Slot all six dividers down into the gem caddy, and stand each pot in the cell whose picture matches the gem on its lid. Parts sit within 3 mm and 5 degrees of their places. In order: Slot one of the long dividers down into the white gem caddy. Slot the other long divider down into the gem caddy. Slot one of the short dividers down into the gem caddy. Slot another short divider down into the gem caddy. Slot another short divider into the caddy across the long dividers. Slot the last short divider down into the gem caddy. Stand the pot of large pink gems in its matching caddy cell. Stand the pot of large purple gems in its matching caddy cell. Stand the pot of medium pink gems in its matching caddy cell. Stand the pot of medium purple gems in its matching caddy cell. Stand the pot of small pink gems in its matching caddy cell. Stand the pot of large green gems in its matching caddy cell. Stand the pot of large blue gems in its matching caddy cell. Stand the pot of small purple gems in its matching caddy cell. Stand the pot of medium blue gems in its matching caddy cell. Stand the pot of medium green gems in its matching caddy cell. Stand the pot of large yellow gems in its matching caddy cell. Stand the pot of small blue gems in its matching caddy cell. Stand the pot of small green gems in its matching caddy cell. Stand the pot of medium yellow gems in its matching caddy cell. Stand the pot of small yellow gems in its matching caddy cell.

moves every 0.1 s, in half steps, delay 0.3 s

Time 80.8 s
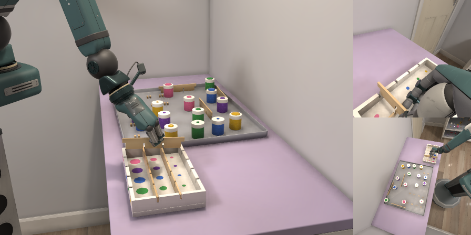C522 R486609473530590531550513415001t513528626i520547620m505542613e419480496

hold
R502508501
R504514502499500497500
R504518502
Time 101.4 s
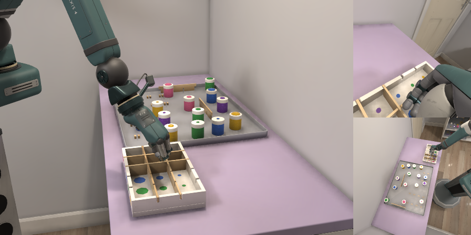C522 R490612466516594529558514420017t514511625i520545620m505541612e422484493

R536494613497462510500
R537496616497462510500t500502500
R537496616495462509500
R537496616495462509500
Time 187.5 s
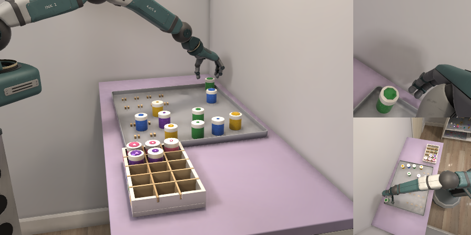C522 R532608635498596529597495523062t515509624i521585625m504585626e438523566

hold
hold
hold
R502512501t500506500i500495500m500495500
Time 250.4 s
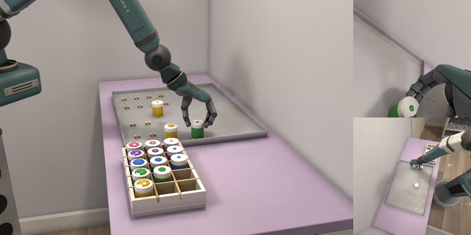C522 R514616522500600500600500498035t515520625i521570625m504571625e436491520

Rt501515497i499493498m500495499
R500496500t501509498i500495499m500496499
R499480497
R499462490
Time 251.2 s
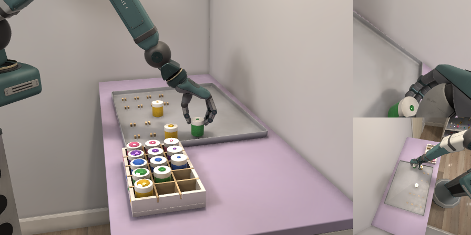C522 R514612521500600500600500497034t516521624i522569625m504571625e432487519

R482472392500522500500
R484474388500522500500t500510499i499494499
R484474388499522502500t500511498i499493498m500496499
R481474389499522502500t500512498
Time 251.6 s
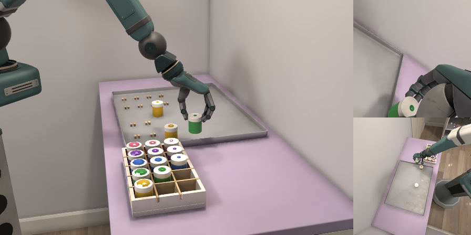C522 R511604503500600500599500484034t516521624i522569625m504571625e427482511

R481472389500520500500i500492498m501495498
R481474389498520499500t501510498i500494499m501496499
R480474386500520500500t501509498i500495499
R479476388500520500500t501511498i499494499m500496499
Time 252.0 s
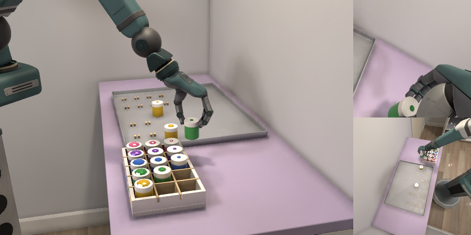C522 R508599481500600501595500469033t515521624i521568625m504571625e423480503

R481486394500520500500t501512498
R483500406500516500500i499492498m500495498
R487520436499510502500
R493530467498504499500
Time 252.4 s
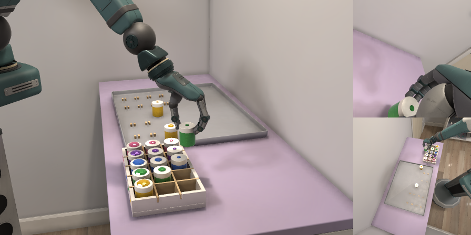C522 R505594459500600500590500456033t515521624i521569625m504571625e420481496

R495526488498502499500
R497510496
hold
hold
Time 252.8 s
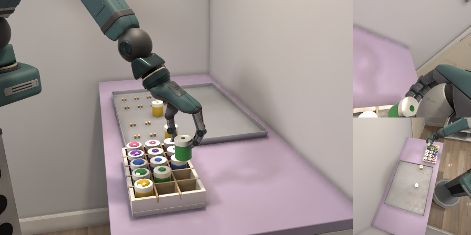C522 R503598448500600500587500450033t515521624i521568625m504570625e421484491

R502516501
R504536502
R504548502
R502550501
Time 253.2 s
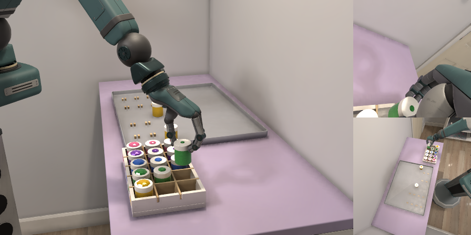C522 R503599448500600500586500450033t515521624i521568625m504570625e422485491

R499546502
R499544502
R500534500
R500524500
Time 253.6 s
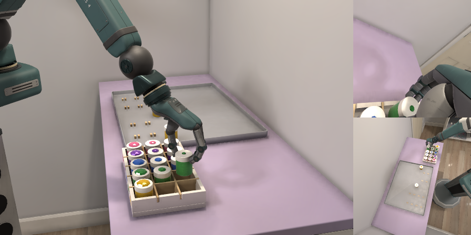C522 R503608448500600500586500450033t515521624i521568625m504570625e426490488

hold
R500504500
hold
R500502500
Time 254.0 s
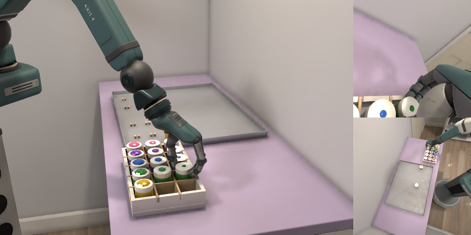C522 R503615448500600500586500450033t515521624i521568625m504570625e428493487

Rt500510498i500495499m500497499
R500504500t500503500i500498500m500499500
Rt500499500i500501500m500501500
R500502500t500497500i500503500m500503500
R499496502t500495500i500505500m500505500
R499474502t500486500i500517500m500515500
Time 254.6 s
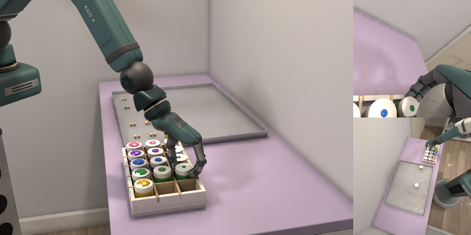C522 R503615448500600500586500450034t515520625i521569625m504570625e428493487

R498454508500498500500t500489500i500514500m500512500
R494460540497490501500t500494500m500508500
R491478575496482503500
R489492599496478503500
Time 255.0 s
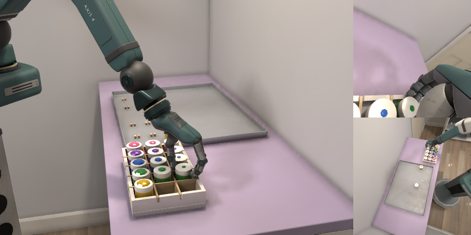C522 R503612449500600500587500450054t515512625i521580626m504580625e426490488

R487498607496476503500
R488502610496476503500
R488502610496474503500
R487502611496474503500
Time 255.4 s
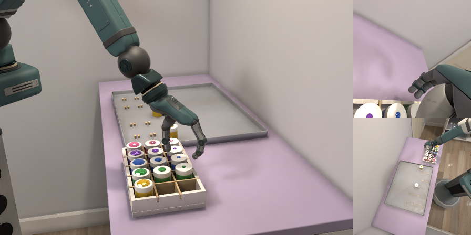C522 R501607464499600497592500461061t515509625i521585625m504585625e424484497

R488502612497472501500
R488502612496472500500
R487502611497472501500
R486502609497472501500
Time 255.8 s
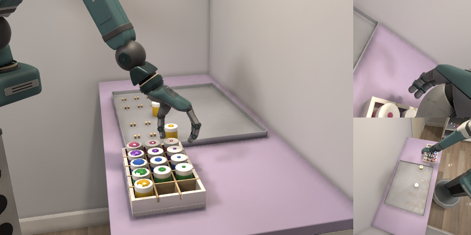C522 R498608485499600494598500479061t515509625i521585625m504585625e424481506

R488502601497474501500
R491502579497478501500
R493502558499484502500
R498500533
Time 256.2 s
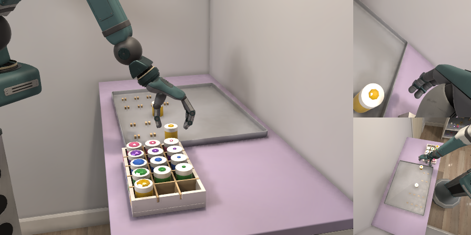C522 R495608506500600491600500498061t515509625i521585625m504585625e423479515

hold
hold
R499500502
R499502502t500505500i500495500m500495500
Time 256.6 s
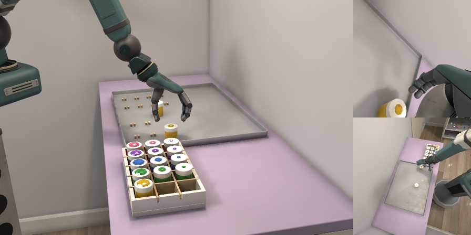C522 R494608516500599490600500508061t515509625i521585625m504585625e423478518

R501514503
R501526503i500495500m500495500
R502534501t500504500i500495500m500495500
R502532501t500504500i500495500m500495500
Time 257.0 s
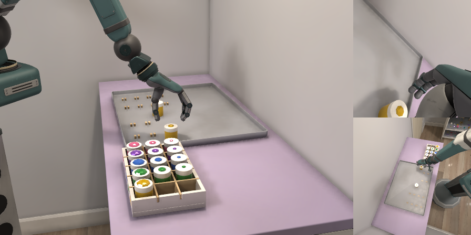C522 R494609516500599490600500508055t515512625i521582625m504581625e423479518

R500526500t500504500i500495500m500495500
R500516500t500504500i500495500m500495500
R500508500t500504500i500495500m500496500
Rt500504500i500495500m500495500
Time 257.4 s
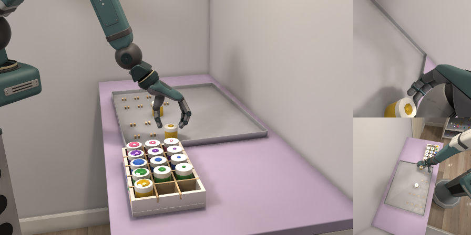C522 R494616516500600490600500508045t515516625i521576625m504576625e428483518

Rt500505500i500495500m500496500
R500500500498498499500t500505500i500495500m500501500
Rt500501500i500499500m500499500
R500500500500500500500t500506498i500497499m500498499
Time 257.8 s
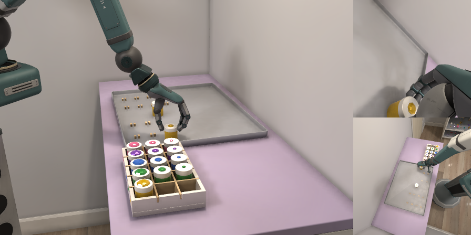C522 R494617516500600490600500508036t516520625i521570625m504571625e429484518

Rt500511497i500494498m500496499
R500500500t500510498
R500498500
R500480500t501509499
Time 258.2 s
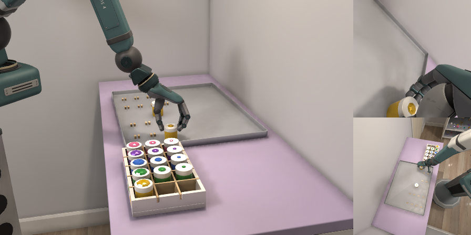C522 R494617516501599490600500508034t515521624i521569625m504571625e429484518

R499458497
R499436486500504500500
R499426470500506500500
R499434444500512500500
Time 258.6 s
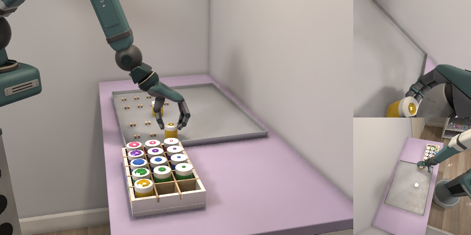C522 R494613516501599490600500508034t515521624i521569625m504571625e426481518

R499450419500518500500
R499470402500522500500
R499484390500524500500
R499494385500524500500t501511498i499493499m500496499
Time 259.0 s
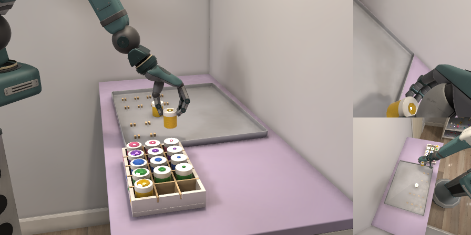C522 R494600506500599490600500500034t515521624i521569625m504571625e416474515

R498494383500524500500t501513498i499492499m500495499
R497494382499524502500t501513497i499492498
R498494380500524500500
R497494382498522499500
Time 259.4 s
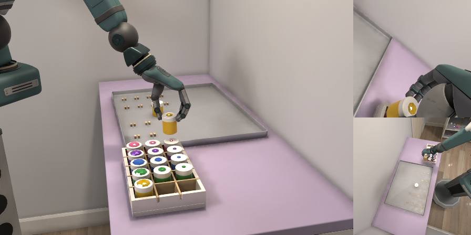C522 R494597485498600490599500483033t515522624i521569625m504571625e415474507

R497494382498520499500
R496494383498520499500
R496494383500520500500
R496494386500518500500
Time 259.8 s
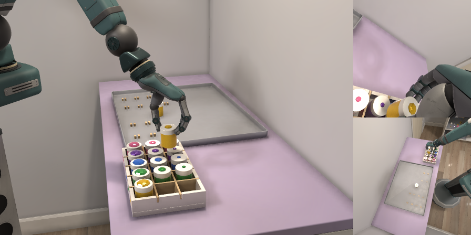C522 R494596461497600491595500467033t515522624i521569625m504571625e415477498

R495498397500516500500
R496510425498512499500
R496522457
R496520482
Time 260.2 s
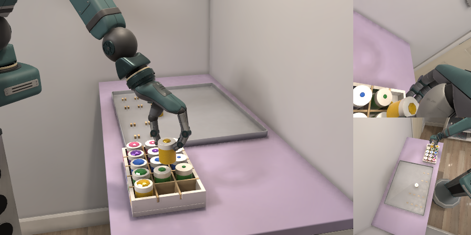C522 R493595439495600492589501455033t515522624i521569625m504571625e416481489

Rt501509499i500494499m501497499
hold
hold
R502516501
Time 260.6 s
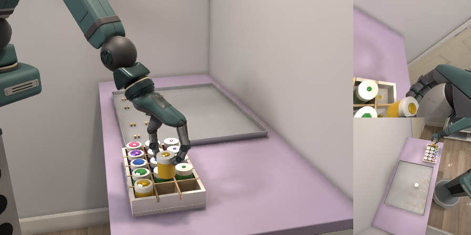C522 R493599434495599491588500453033t515522624i521569625m504571625e418484486

R502534501
R501548503
R500548500
R499546502
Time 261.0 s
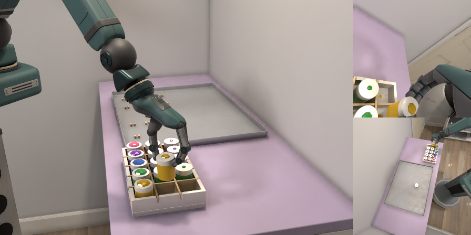C522 R493602434495599491588500453034t516521625i521569625m504571625e419486485

R500542500
R500534500
R500524500
R499512502
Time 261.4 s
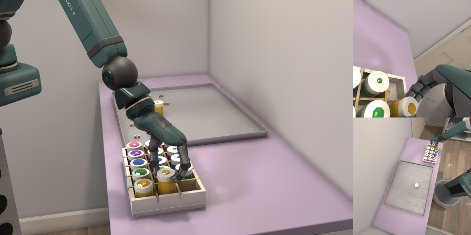C522 R493611434495599491588500453034t516521625i521569625m504571625e423491482

hold
hold
R500502500t501511498m500496499
Rt501509498i500495499m500497499
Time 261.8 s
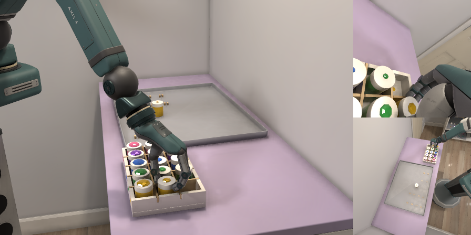C522 R493614434495599491588500453034t516521625i521569625m504571625e424493481

R500504500t500503500i500498500m500499500
Rt500499500i500501500m500501500
R500502500t500497500i500503500m500503500
R500496500t500495500i500505500m500506500
R499472502t500486500i500516500m500514500
R500452509t500489500i500513500m500512500
R496456544500496500500t500493500m500507500
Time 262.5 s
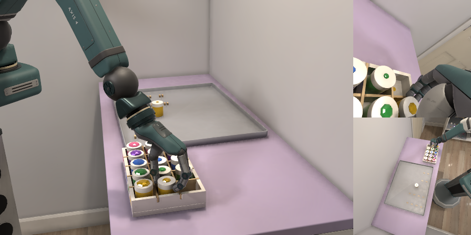C522 R493615434495599491588500453040t515518625i521572625m504574625e424493481

R492476580503490499500m500502500
R490490604503486499500
R491496612503486499500t500501500
R493498613503484499500
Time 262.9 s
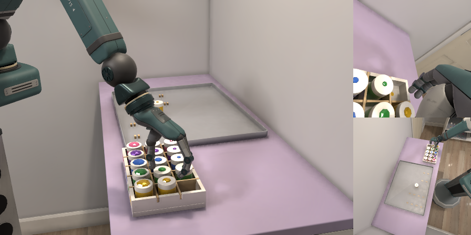C522 R492607442496600491590500456062t515508625i521585625m504585625e421486487

R492498614503484499500
R494498615503482499500
R492498614504482500500
R494498615504482500500
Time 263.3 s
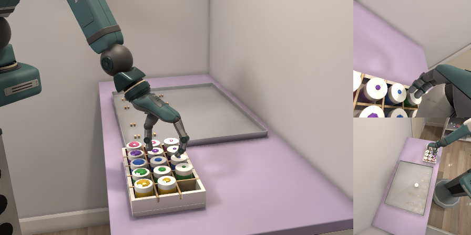C522 R490606464498600492594499466061t515509625i521585625m504585625e419480496

R493498617504480500500
R493498617503478499500
R493500617503478499500
R493498617504478500500
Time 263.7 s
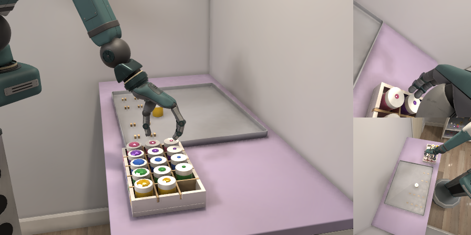C522 R488606487499600494598500478061t515509625i521585625m504585625e418477506

R491498616504478502500
R491498616504476500500
R493498617504476500500
R492498619504476500500
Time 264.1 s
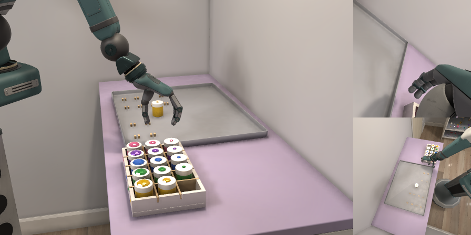C522 R486605509500600495600500494061t515509625i521585625m504585625e417474515

R492498619504476500500
R490498618504476500500
R492498619504476502500
R490498618504476502500
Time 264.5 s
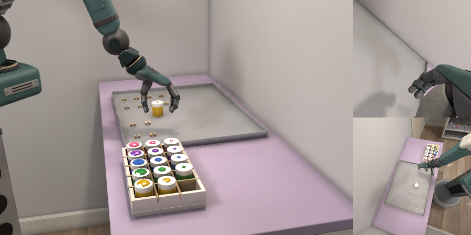C522 R484605532501600497599500511061t515509625i521585625m504585625e417474524

R490500618504476502500
R492500614504478500500
R492502605504480500500
R494512577503486499500
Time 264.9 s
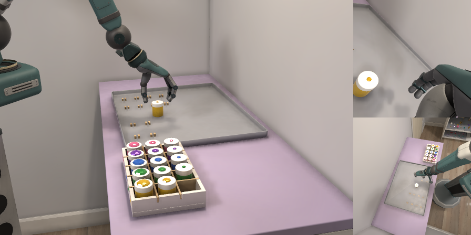C522 R482605554500600498596500527061t515509625i521585625m504585625e416474533

R495524545502492501500
R497520521
hold
hold
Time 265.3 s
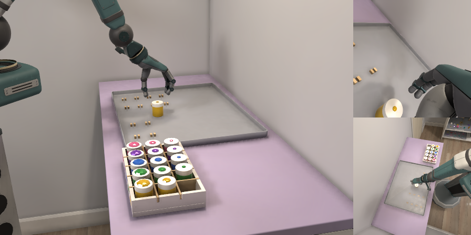C522 R481607570500600500593500537061t515509625i521585625m504585625e417477540

R499500502
hold
hold
R500512500t500504500i500495500m500495500
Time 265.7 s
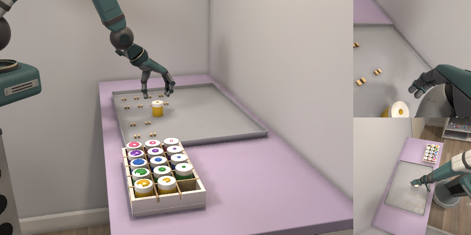C522 R481608571500600500593500537061t515509625i521585625m504585625e418477541

R501526503
R501536503i500495500m500495500
R499534502t500504500i500495500m500495500
R500526500i500495500m500495500
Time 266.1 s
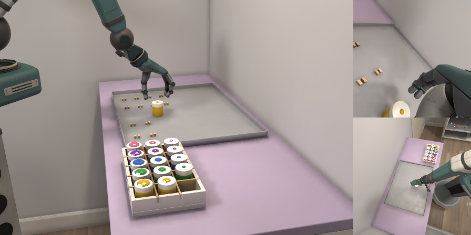C522 R481611571500600500593500537055t515511625i521581625m504582625e420479542

R500516500t500504500i500495500m500495500
R500508500t500504500i500495500m500495500
R500504500t500504500i500495500m500495500
Rt500505500i500495500m500495500
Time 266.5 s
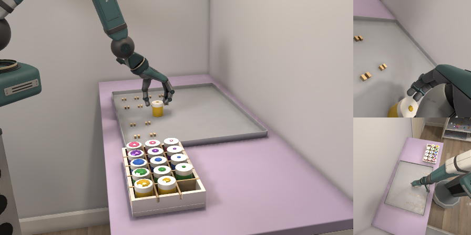C522 R481616571500600500593500538046t516515625i521576625m504576625e424483544

Rt499505500i500495500m500495500
Rt499505500i500495500m500499500
Rt500501500i500494500
Rt500506499i500497499m500498499
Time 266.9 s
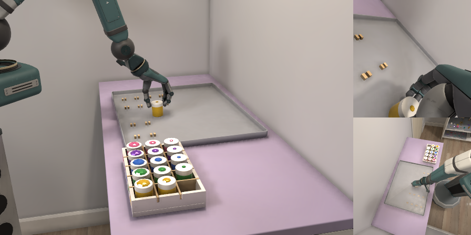C522 R481617571500600500593500538036t516519625i521570626m504571626e424483544

Rt501511498i499495499m500495499
R500496500
R501480498t501512498i499494499m500495499
R501462489i500493498
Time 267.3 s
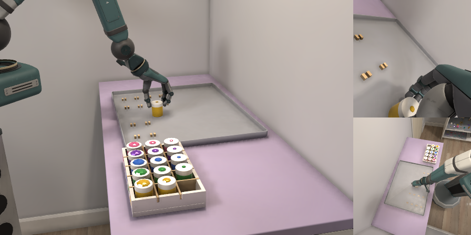C522 R481617571500600500593500538034t515520625i521568626m504571625e424483544

R506456460500508500500
R514460425500518500500
R518470400500524500500
R520480390500526500500
